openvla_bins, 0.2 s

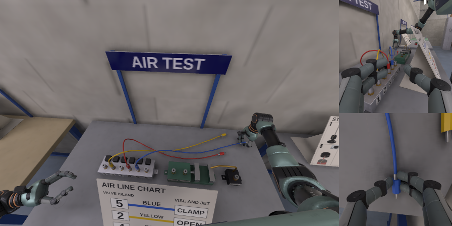R 482 196 810, 0 69 73, -13 -72 68, 7, tips 0 -12 144, 12 11 146, -12 14 146. L -406 284 498, 95 -22 20, 30 74 -60, 28, tips 0 23 145, 12 -22 147, -12 -22 146. Base. Camera 739, 0 -69 -72

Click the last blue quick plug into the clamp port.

128 122 122 128 128 128 0 128 128 128 128 128 128 128 128 128 128 128 128 128 128 128 57 128 128 128 128 128 128 128 128 128 128 128 128
